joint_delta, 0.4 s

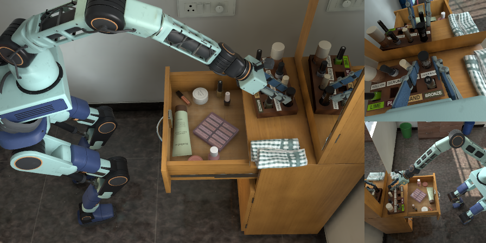R joints 36 55 21 83 56 -5 104, 765 -267 836, 72 -17 -68, -22 -98 1, 41. Torso joints 291. Base. Camera 281 -912 1817, 12 55 -83, 95 -30 -6

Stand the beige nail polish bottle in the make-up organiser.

R485397445580497606479500 B500500500
